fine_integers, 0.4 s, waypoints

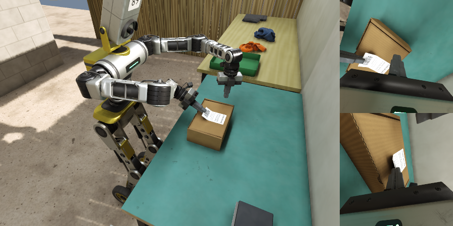R 459 61 106, 88 0 -47, 47 0 88, 0. L 541 167 158, 2 -3 -100, 91 42 0, 0. Base. Camera 640 -700 745, -33 69 -65, 90 43 -1
45922,6132,10637,15571,15581,9319,0,54112,16738,15753,16688,26237,-296,0,0,0,0

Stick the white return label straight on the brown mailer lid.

45884,6129,10648,15583,15605,9302,0,55290,10973,13455,16686,26236,-295,0,5,0,0
